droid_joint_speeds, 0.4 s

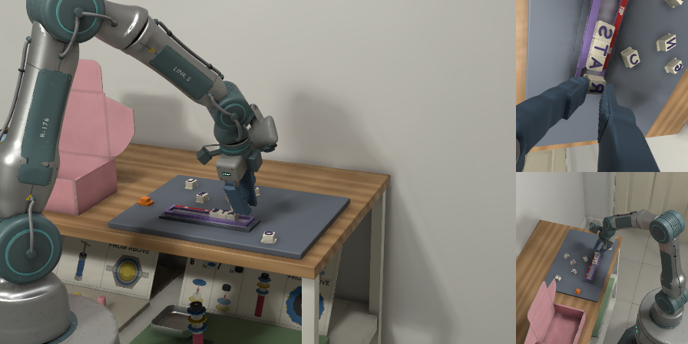R joints 46 12 119 21 33 41, 418 -331 69, 34 -8 -94, 91 -21 35, 20. Torso joints 68. Base. Camera -1210 -671 739, 92 18 -34, 18 -98 -2

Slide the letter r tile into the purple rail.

[0.00, 0.00, 0.00, 0.00, -0.02, 0.01, 0.82, 0.000, 0.000, 0.000, 0.000]
